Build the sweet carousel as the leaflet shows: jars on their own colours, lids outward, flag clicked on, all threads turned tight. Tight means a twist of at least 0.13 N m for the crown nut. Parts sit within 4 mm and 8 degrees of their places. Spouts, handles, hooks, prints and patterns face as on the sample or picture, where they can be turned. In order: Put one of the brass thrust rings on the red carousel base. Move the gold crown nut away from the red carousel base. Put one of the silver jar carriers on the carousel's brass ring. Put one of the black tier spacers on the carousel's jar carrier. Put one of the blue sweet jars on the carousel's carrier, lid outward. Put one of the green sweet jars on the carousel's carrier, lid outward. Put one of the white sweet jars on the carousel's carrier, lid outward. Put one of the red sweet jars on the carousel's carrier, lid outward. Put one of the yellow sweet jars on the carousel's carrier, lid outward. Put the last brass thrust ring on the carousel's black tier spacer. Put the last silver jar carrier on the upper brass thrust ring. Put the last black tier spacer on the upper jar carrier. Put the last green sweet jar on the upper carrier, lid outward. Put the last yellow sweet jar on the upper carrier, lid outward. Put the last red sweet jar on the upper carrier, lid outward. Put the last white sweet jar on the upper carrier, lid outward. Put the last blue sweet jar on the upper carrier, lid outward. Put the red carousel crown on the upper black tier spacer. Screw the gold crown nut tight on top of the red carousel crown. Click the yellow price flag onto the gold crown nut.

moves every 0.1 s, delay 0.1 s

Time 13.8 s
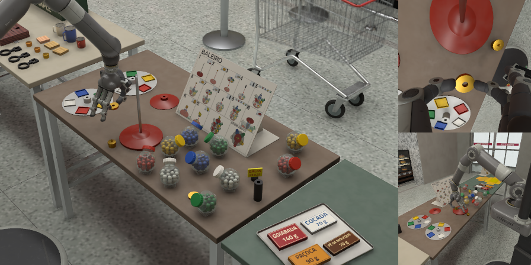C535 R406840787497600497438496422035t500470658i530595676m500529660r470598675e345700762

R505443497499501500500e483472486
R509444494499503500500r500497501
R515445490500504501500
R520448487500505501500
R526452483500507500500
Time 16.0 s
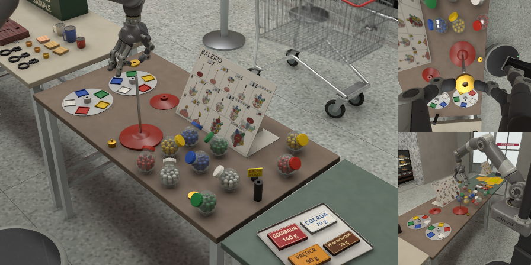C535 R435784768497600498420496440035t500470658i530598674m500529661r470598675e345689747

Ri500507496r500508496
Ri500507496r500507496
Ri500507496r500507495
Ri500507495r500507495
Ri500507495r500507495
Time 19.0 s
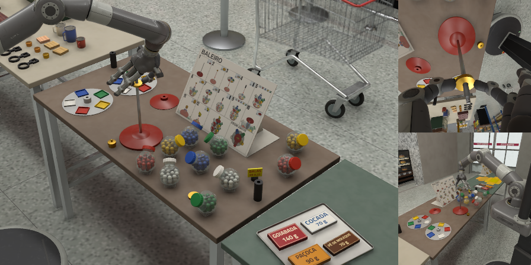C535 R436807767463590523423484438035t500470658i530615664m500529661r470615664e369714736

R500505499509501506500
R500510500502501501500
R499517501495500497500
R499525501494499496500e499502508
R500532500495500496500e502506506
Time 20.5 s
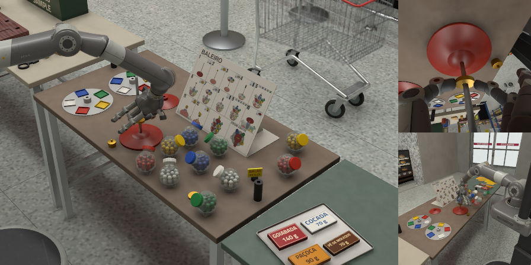C535 R436856767460588527423484438035t500470658i530615664m500529661r470615664e379747735

R500522500
R500514500
R500509500
R500507500
hold
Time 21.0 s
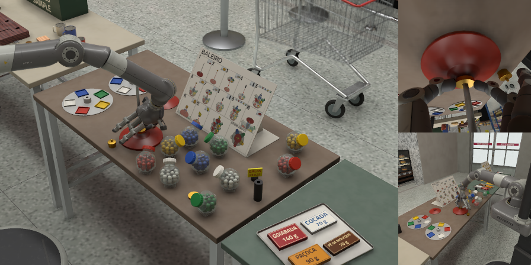C535 R435865767460588527423484438035t500470658i530615664m500529661r470615664e380753735

R500501500i500506495r500506495
Rt500506498
hold
Rt500504499i500501499m500490496r500501499
Rt500501500i500499501m500496499r500499501
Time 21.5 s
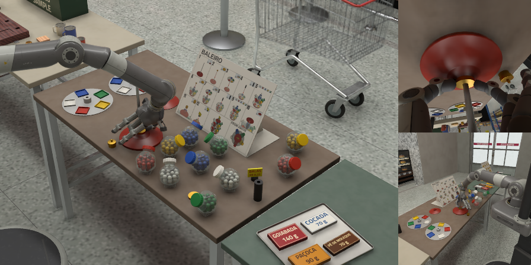C535 R436866767461588527423484438035t500471658i530621660m500529661r470620660e380754735

Rt500499500i500498502m500501500r500498502
Rt500498500m500502500
Rt500496500m500504500
Rt500494501m500505500
Rt500491503i500503498m500506502r500503498
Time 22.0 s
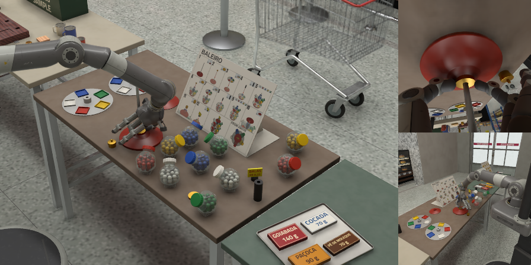C535 R436866767461588527423484439039t500469657i530619661m500532661r470619662e380754735

Rt500490504i500504497r500504497
Rt500490504i500504497r500504497
Ri500503498r500503498
Rt500495502r500502498
Rr500501499
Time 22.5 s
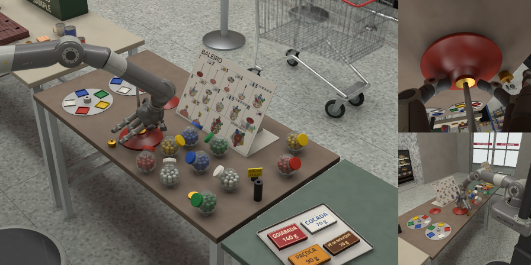C535 R436866767461588527423484439054t500460660i530624657m500537663r470624657e380754735

hold
Rt500498502
R499501500500499501500
Rt500499502r500505496
Rt500500501
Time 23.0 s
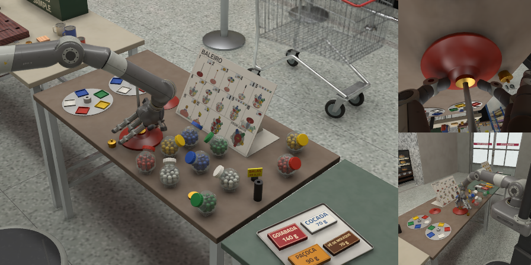C535 R436866767460588527423484438055t500458661i530624657m500537663r470621660e380754735

Rr500502498
R500499500t500501500
R501496499
R504491496t500502500
R507487494t500502499
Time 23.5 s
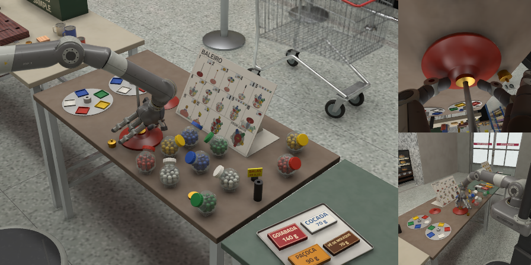C535 R436864767460587527423484438054t500459662i530624657m500537663r470624657e380754735

R507489495
R504493497
R502496498
hold
R500500500
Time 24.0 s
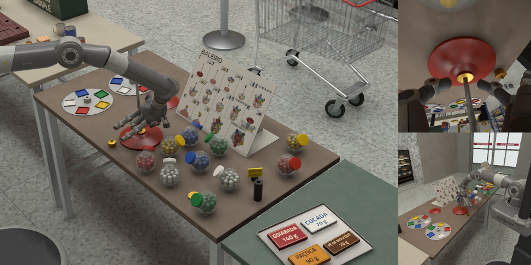C535 R439860765460587527423484438052t500461661i530624657m500537663r470624657e380753733

hold
hold
Rt500494506m500507505
Rt500477515m500523514
Rt500462516m500535515
Rt500460510m500539509
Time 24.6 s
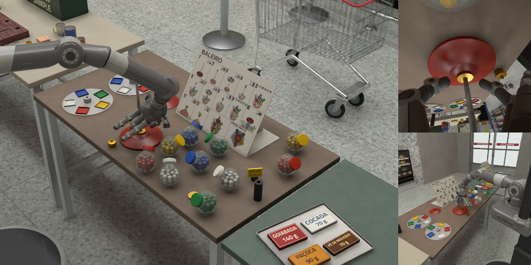C535 R439860765460587527423484438083t500447672i530624657m500553674r470624657e380754733

Rt500469502
Rt500483498m500517498
Rt500492498
Rm500504499
R500500499t500502499m500496500
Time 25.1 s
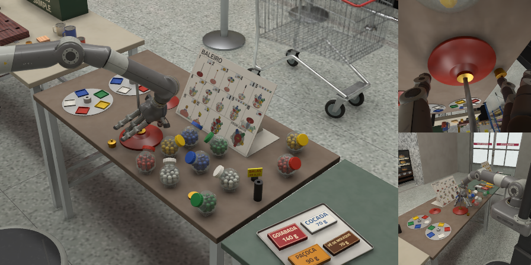C535 R439860765460587527423484438152t500409677i530624657m500590678r470624657e380753733

R500498494499499499500t500511499m500487500
R499496487499497498500
R498493477498494497500t500510499m500489499
R498490465497491496500t500508500m500489500
R496486455496487493500t500507500i500500499m500488500
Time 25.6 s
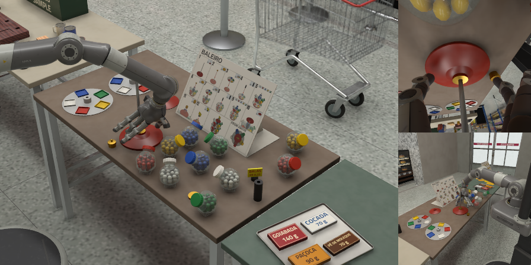C535 R438858757461590522427485433129t500421676i530624657m500574678r470624657e380745732

R492485450495484491500t500507500m500488500
R485486456494482490500t500507500m500488500e488449497
R478489468494480489500t500508500m500488500
R470494487496479488500t500508499m500488500
R463499505497479487500t500509499m500488500
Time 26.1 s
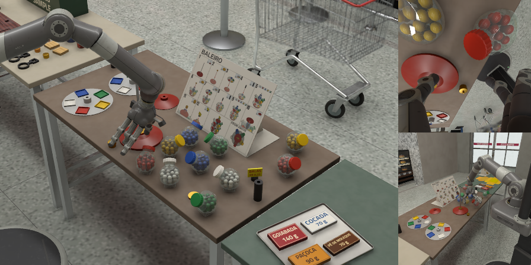C535 R431852734476597504450491414100t500431676i530619662m500555678r470624657e372717731

R458503523497480488500t500509500m500488500
R457506534498483489500t500510500m500488500
R462507535499486491500t500510500m500488500
R469506530500489494500t500510500m500495500
R480505521500493496500t500510500m500495500
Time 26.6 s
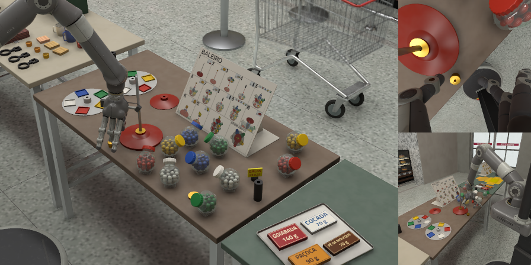C535 R411854747495600497478496402072t500443676i530619662m500539678r470624657e360703742

R489503513500496498500t500512500m500496500
R495501506t500512500
R498500501500500500500t500512500
R500500499t500501500m500496500
Rt500504499i500503497m500491498r500496503
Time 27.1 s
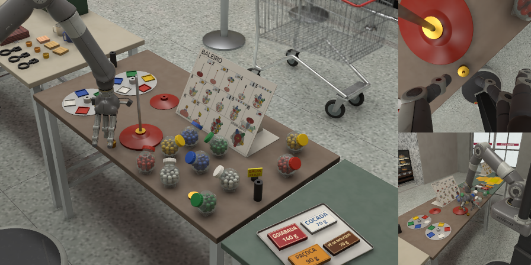C535 R405855753500600497485496401049t500460676i530619662m500533678r470624657e357701746

Rt500501500i500505495m500499500r500500499
Rt500507499i500504496m500495499r500499501
Rt500504500i500503497m500505501r500503498
hold
R500501500i500503497
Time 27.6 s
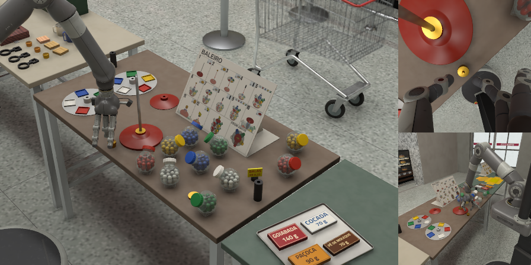C535 R405855753499600497485497401041t500465675i530617664m500529678r470625657e357701746

R500504500i500505496
R501507501
R501514501i500506495
R500521501i500505496
R500523500i500504496
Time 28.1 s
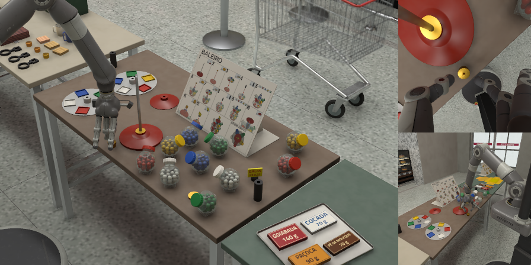C535 R406859753499600497485497401044t500465676i530620661m500532678r470625657e358703747

R501521500
R499515500
R499510500
hold
R500501500
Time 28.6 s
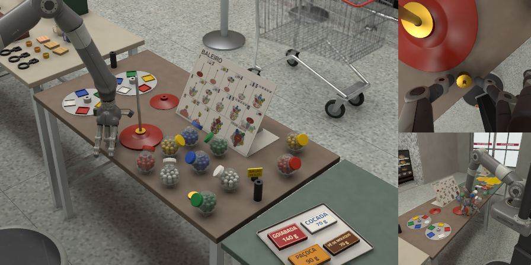C535 R405869753499600497485496401044t500465676i530624657m500532678r470625657e363711748

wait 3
Rt500504500m500495500
hold
Rt500504500m500495500
Rt500504500m500495500
Rt500504500m500495500
Rt500504500m500499500
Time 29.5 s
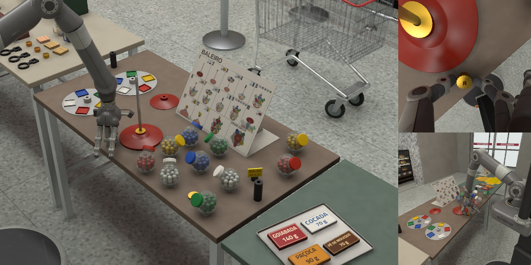C535 R405869753500600497485497401032t500471676i530624657m500526678r470625657e363711748

Rt500503499i500499501m500493498
Rt500512496i500495505m500479492r500496503
Rt500520492i500493506m500467485r500492506
Rt500522491i500493506m500465484r500493506
R500496500t500523491i500492506r500492506
R500491500i500492506r500492506
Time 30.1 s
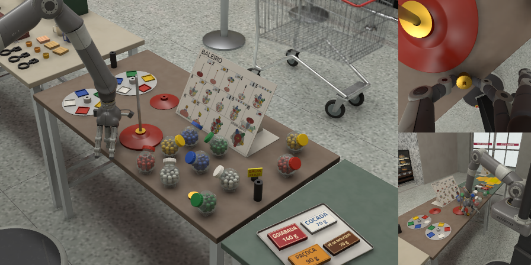C535 R405869753499600497485497401028t500472675i530617663m500524677r470618663e363711748

R497487505t500522492i500492506r500492506
R493485512i500492505r500492505
R487488523i500493504r500492505
R481495534e485495519
R477499543i500494503r500494503
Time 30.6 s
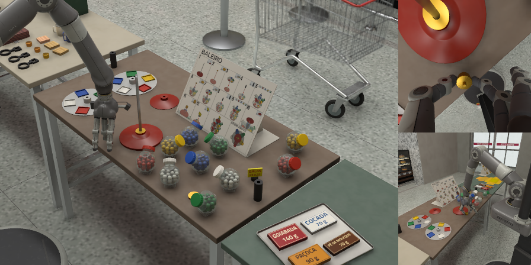C535 R401863761500600497485497401028t500472675i530605671m500524677r470605672e358706751

R473501549i500494503
R471501552i500494503r500496502
R472501551i500495502r500495502
R475501546
R479501538i500497501r500496502
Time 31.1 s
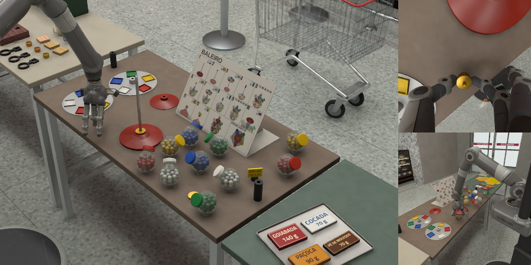C535 R385864791500600496485496401028t500472675i530596676m500524677r470597675e343708771

R485503527
R492508514
R497511506
R500510502
R500507500
